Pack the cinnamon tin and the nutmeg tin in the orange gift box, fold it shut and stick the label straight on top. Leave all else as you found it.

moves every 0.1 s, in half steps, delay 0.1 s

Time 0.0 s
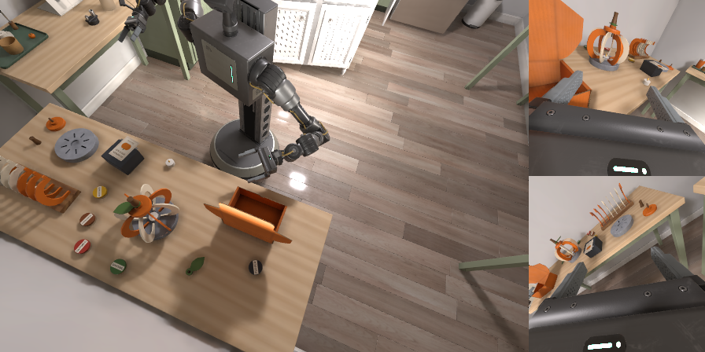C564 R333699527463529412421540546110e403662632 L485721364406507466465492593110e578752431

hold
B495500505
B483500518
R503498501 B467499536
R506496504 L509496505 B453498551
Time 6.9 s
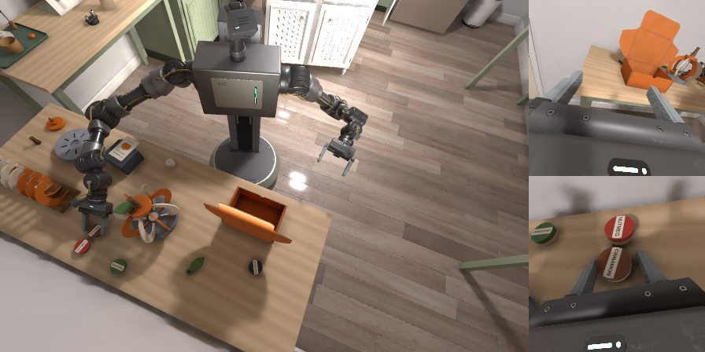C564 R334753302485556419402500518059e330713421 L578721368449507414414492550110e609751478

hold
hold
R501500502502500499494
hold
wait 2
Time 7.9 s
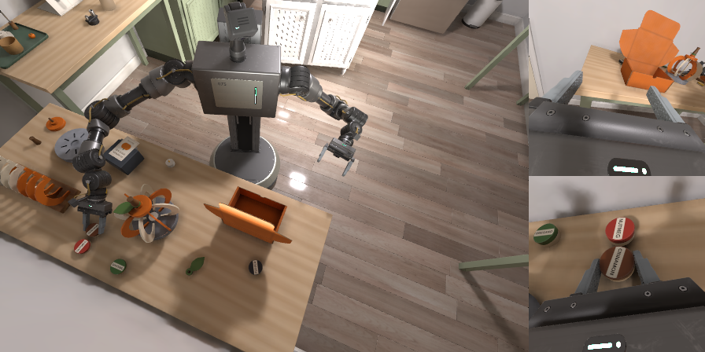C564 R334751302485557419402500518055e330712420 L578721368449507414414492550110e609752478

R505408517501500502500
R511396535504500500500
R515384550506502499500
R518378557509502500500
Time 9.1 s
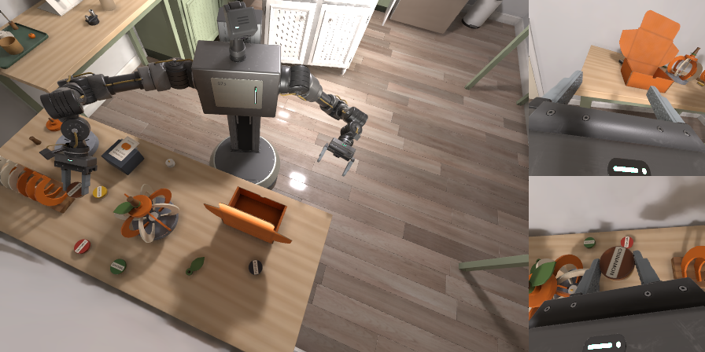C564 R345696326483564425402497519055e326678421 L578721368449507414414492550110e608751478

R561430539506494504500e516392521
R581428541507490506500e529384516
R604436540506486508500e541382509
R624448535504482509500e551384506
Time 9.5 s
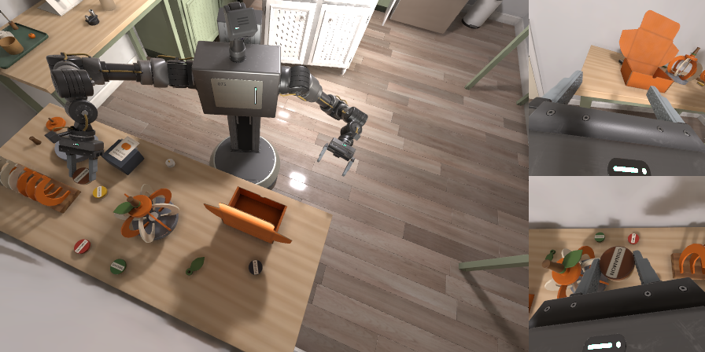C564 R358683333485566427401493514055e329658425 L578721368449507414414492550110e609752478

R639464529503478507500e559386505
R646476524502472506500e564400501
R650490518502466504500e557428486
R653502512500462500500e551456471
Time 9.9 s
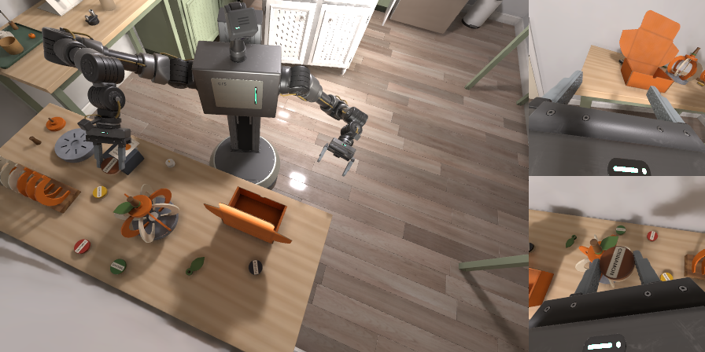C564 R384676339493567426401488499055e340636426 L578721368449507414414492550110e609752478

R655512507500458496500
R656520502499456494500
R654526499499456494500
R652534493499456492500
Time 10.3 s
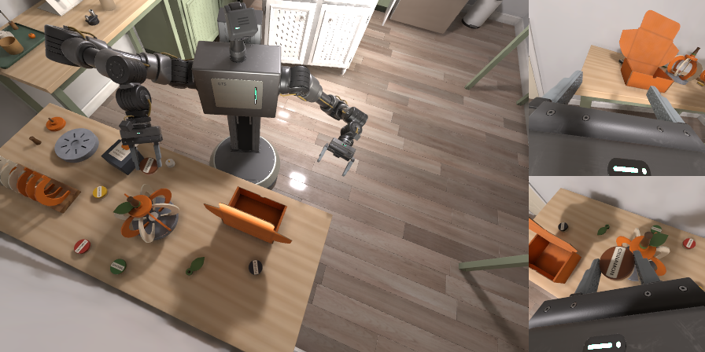C564 R414679340513567427404489473055e349629419 L578721368449507414414492550110e609752478

R653540486499456492500
R652546478499458492500
R645548472499460494500e560532413
R646552469499460494500e567540412
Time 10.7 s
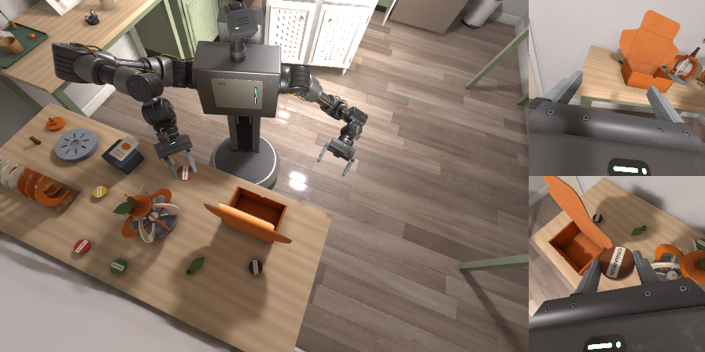C564 R443687337535566434415492447055e359632404 L578721368449507414414492550110e609752478

R642556465501462493500e570548415
R638560462501464493500e575558415
R636562456501466493500e581564419
R635562455499466494500e585570424
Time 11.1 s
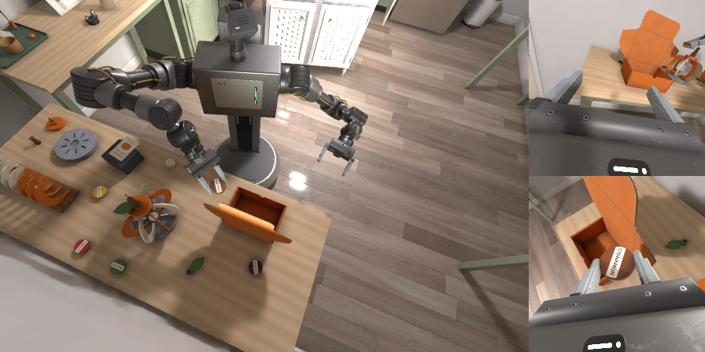C564 R470699331552566446431496428055e373640388 L578721368449507414414492550110e609752478

R631566454499468494500e589572433
R627566456500470496500
R624572455500470496500
R619572457500470496500
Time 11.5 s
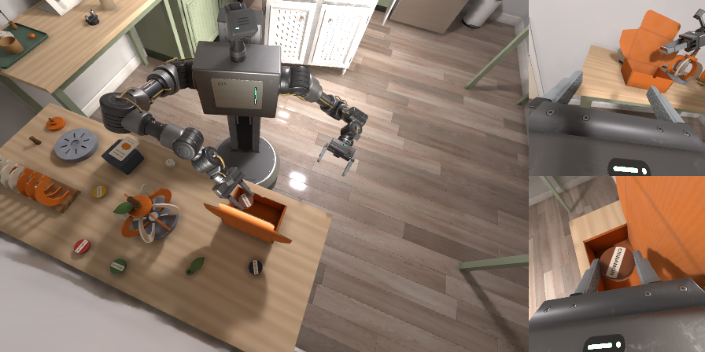C564 R494711323564565459447498415055e390652375 L578721368449507414414492550110e609752478

R601572463500476496500
R581566469500480496500
R550554480500488496500
R524536490
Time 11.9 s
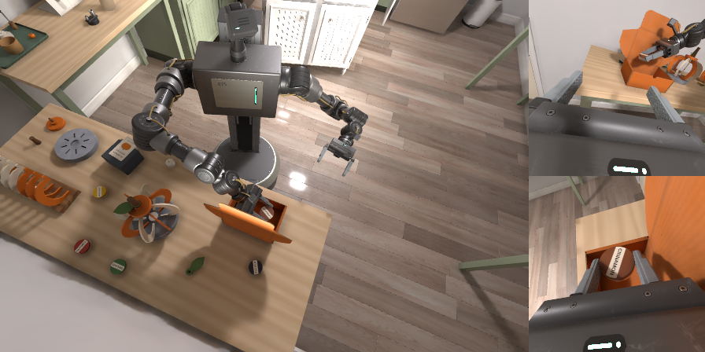C564 R513725316570565471462500407055e409666368 L579721368449507414414492550110e609752478

R507520495
hold
hold
hold
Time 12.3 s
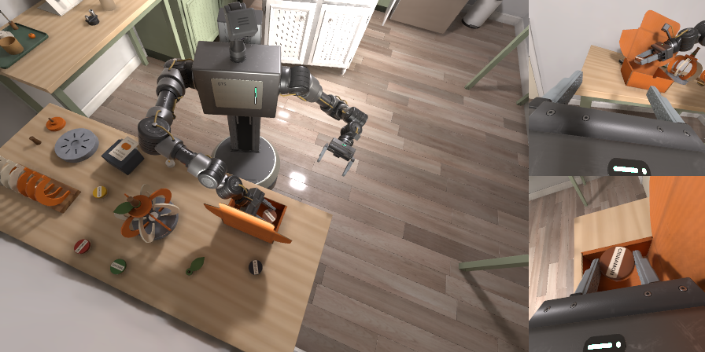C564 R515729315571564471463500407055e412670367 L578721368449507414414492550110e609752478

hold
hold
hold
R499498498
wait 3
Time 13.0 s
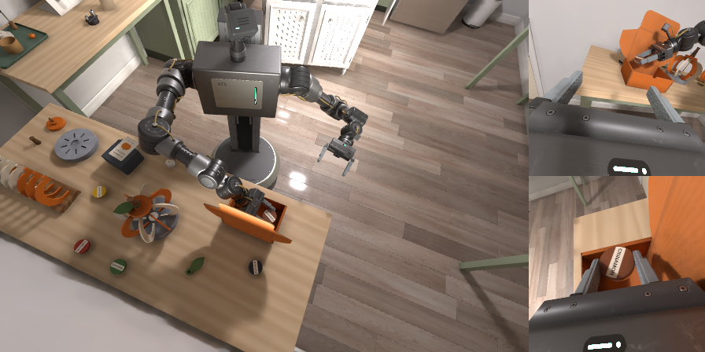C564 R515729315571564471463500407055e412670367 L578721368449507414414492550110e609752478

R501514502500498500500
R503532501
R503558503
R504574500
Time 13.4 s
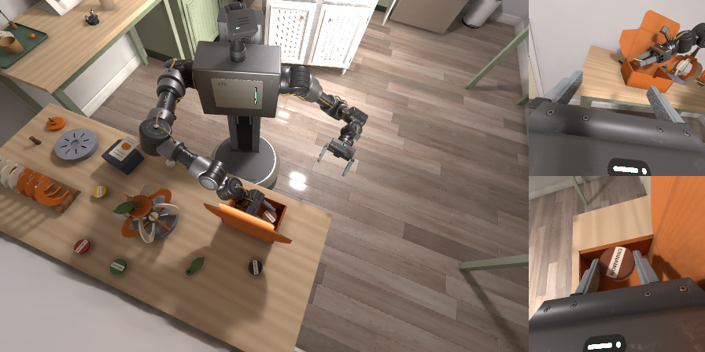C564 R515732315572564472463500407055e412672366 L578721368449507414414492550110e609752478

R503580501
R502574499
R500558500
R500542500
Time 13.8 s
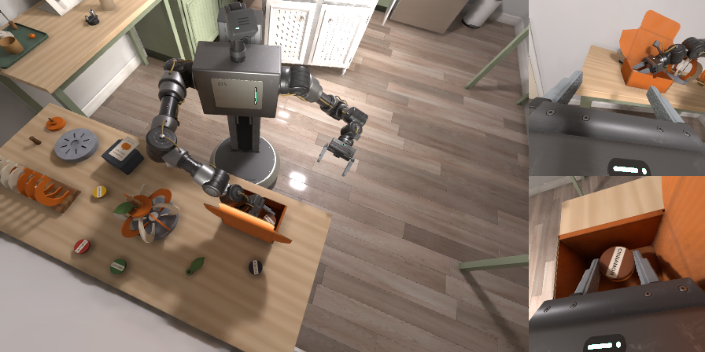C564 R516747315572564472463500407055e414682365 L578721368449507414414492550110e609752478

R498524501
R499514503500500500514
hold
hold
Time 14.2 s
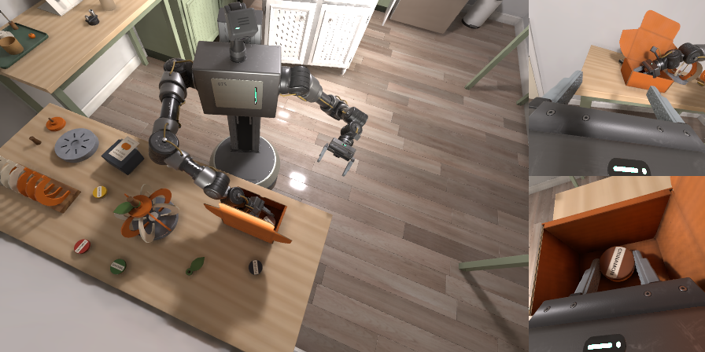C564 R516752315572564472463500407055e414686365 L578721368449507414414492550110e609752478

R500502500
hold
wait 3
R500490500
R500480500e498476501
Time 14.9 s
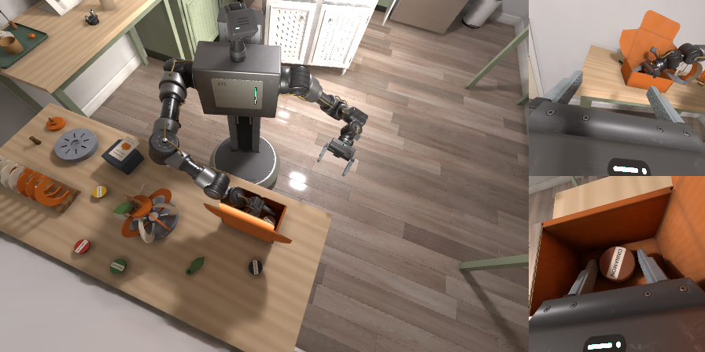C564 R516752315572564472463500407069e415687365 L578721368449507414414492550110e609752478

R500456500e498466501
R496436502e490454502
R480418509499504498500e465444504
R457408516497508499500
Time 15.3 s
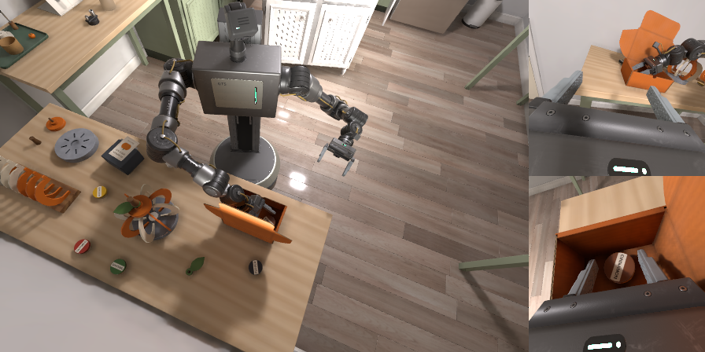C564 R516745315572564472463500407069e414681365 L578721368449507414414492550110e609752478

R429402527497514497500
R412402534496516495512
R401402538496518495500
R395402539494520496500
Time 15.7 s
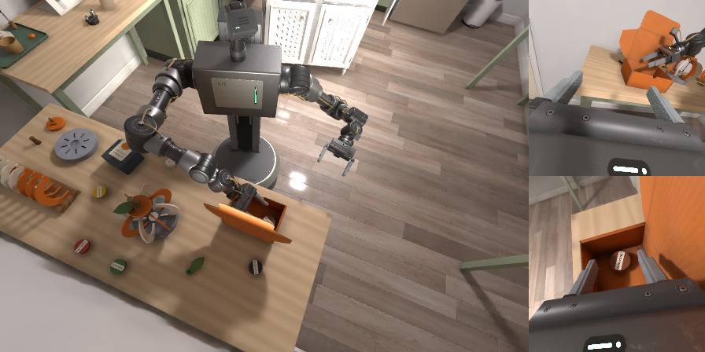C564 R504727320570562465456499410070e399668368 L578721368449507414414492550110e608751478

R390402539494522496500e394428552
R389404540496522495500e396430562
R384408535496522495500e399436570
R381412528496522495500e402446575
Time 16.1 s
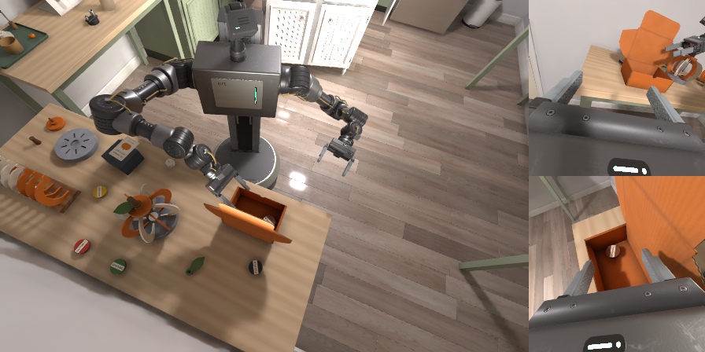C564 R483708328566558452444497417081e378654378 L578721368449507414414492550110e608752478

R375416517496524495500
R373422509498524494500
R368428496498526494500
R364436483498528494500e419494579
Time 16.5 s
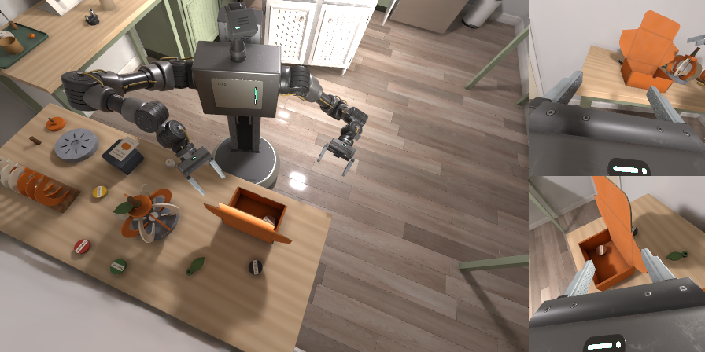C564 R460691332560554441431497427081e359646393 L578721368449507414414492550110e609752478

R359450467498528494500e427504573
R357460457499528494500e435514565
R354468454500526496500e439524561
R352476455502526495500e446528556
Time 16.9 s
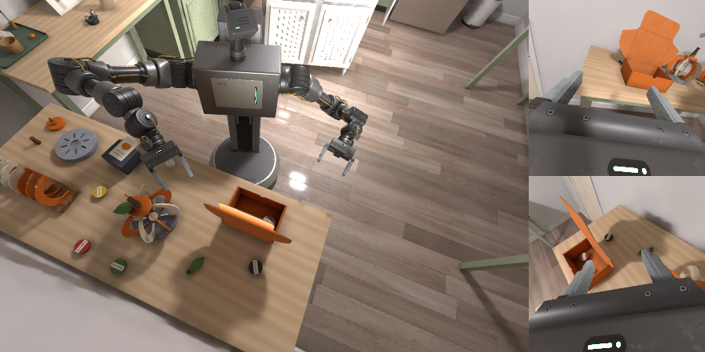C564 R433680327551550430419499441081e344647407 L578721368449507414414492550110e608752478

R351482458502524495500e452530551
R350486460502522495500e457532547
R351492462501520497500e462532543
R351496462501518497500e469530535
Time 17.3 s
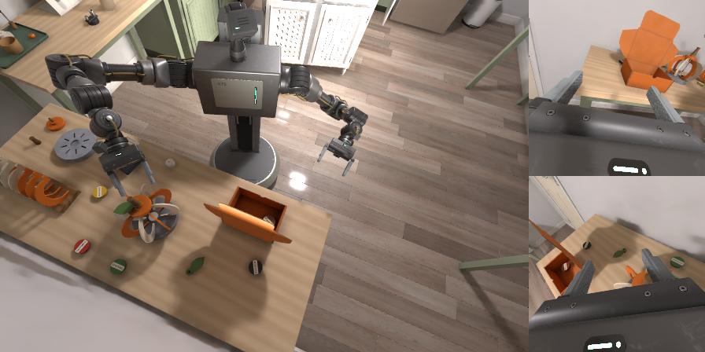C564 R404676319541550423411503455081e334653418 L578721368449507414414492550110e609752478

R349502463503518497500e475528528
R350512465503520497500e480524524
R356528464503522497500e485524515
R363544461504524498500e490524507
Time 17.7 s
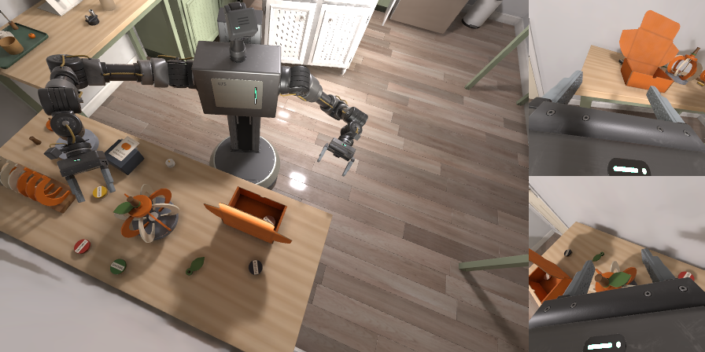C564 R375677312533550420406506466081e329658424 L578721368449507414414492550110e609752478

R377566462504524500500e493530494
R387584462503526503500e494530492
R403606463503528503500
R419618463502530504500
